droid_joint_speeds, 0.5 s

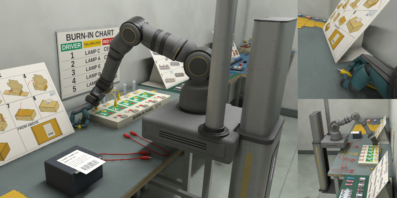R joints -14 62 -17 89 -91 -56 85, 503 151 -1, -32 37 -87, 76 65 0, 1, tips 15 29 90, 15 48 91, 5 36 61. Torso joints 584. Base. Camera -308 905 499, 51 -80 -32, -84 -54 2

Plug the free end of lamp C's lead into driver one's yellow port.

[-0.03, -0.12, -0.03, 0.07, -0.05, -0.02, 0.07, 1.00, 0.001, 0.009, -0.005, 0.001, -0.009, -0.005, 0.000, 0.000, -0.006, 0.000, 0.000, 0.000, 0.000]
